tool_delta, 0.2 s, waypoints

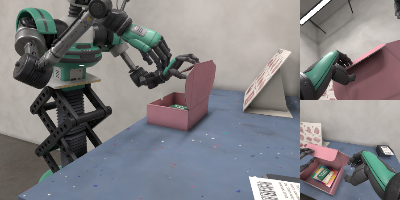R 22 67 728, 29 81 51, 88 -1 -47, 35, tips 15 22 124, 21 72 126, 4 71 125, -12 72 122, -27 75 109. L 173 118 922, 82 20 -54, -17 98 11, 34, tips 15 -24 124, 21 -72 127, 4 -74 126, -12 -73 121, -27 -73 109. Base. Camera 1089, 0 25 97, 100 -1 0

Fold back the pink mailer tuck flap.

R500501500500500500499t500500500i500500500m500500500r500500500l500500500 L500501500498500500482t500500500i500510498m500506499r500503500l500500500 B500500500
